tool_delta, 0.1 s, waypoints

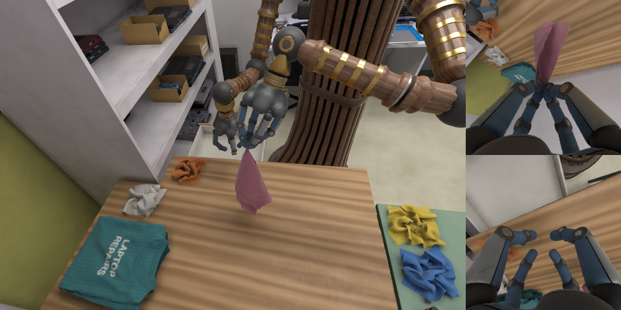R -91 762 736, 0 100 0, 21 0 -98, 44, tips 0 -32 179, 32 0 179, 0 32 179, -32 0 179. L -5 509 503, -41 86 -31, 90 43 0, 1, tips 0 9 180, 11 -1 180, -1 -12 179, -9 -1 179. Base. Camera 1699, -8 74 66, 99 11 0

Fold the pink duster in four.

R500500500500500500499t500500500i500500500m500500500r500500500 L504499499498500475499t500484490i474501483m500524485r523501484 B500500500
